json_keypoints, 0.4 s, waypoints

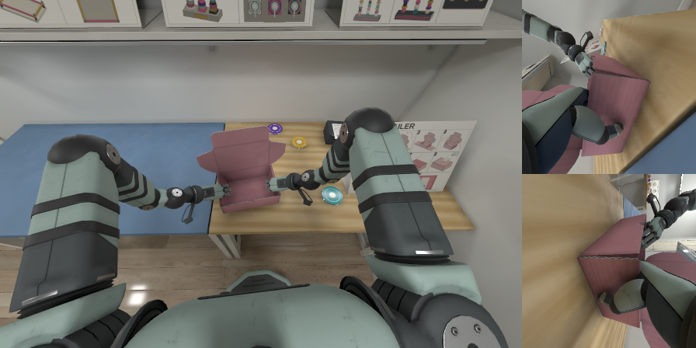R 504 -105 23, 53 4 -85, -4 100 2, 3, tips 13 33 103, 20 48 104, 4 50 104, -10 51 101. L 484 117 35, 48 -18 -86, -2 98 -22, 18, tips 13 -26 103, 17 -57 105, 4 -56 105, -11 -55 102. Base. Head -6 55. Camera 124 -6 675, 57 -6 -82, -10 -99 0
{"right": {"points": [440.9, -110.2, 125.3, 504.5, -117.1, 23.1, 503.4, -93.7, 23.6], "thumb": [12.5, 33.2, 102.9], "index": [19.7, 48.4, 103.7], "middle": [3.8, 50.0, 104.1], "ring": [-9.9, 51.3, 101.5]}, "left": {"points": [426.1, 138.5, 137.4, 483.6, 135.3, 30.5, 484.3, 98.1, 38.8], "thumb": [12.9, -26.0, 102.9], "index": [17.5, -57.1, 105.1], "middle": [3.7, -56.3, 104.6], "ring": [-10.8, -54.5, 102.2]}, "base": [0.0, 0.0, 0.000], "head": [-0.103, 0.961]}

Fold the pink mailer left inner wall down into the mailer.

{"right": {"points": [439.7, -112.4, 116.1, 504.3, -117.5, 14.6, 503.3, -97.5, 15.0], "thumb": [18.4, 66.6, 80.9], "index": [16.7, 31.0, 94.8], "middle": [3.8, 41.1, 99.9], "ring": [-10.1, 48.0, 100.4]}, "left": {"points": [422.3, 114.5, 128.6, 483.5, 128.5, 25.6, 486.1, 105.3, 26.7], "thumb": [14.9, -45.3, 96.1], "index": [17.4, -40.4, 99.6], "middle": [3.7, -49.0, 102.3], "ring": [-10.6, -50.3, 101.0]}, "base": [0.0, 0.2, 0.000]}
